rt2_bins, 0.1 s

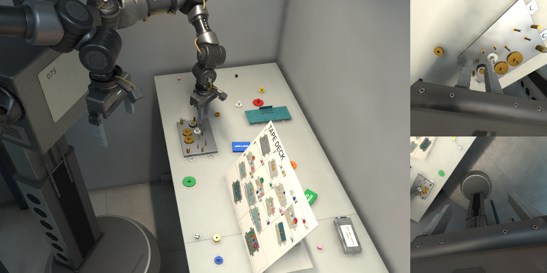R 364 -132 554, 0 0 -100, 0 -100 0, 110. L 340 444 91, 0 0 -100, -35 -94 0, 24. Base. Camera 825 -687 1231, -27 64 -72, 92 40 1

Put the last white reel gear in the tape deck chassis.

0 128 128 128 128 128 128 0 135 146 125 128 128 128 199 128 128 128
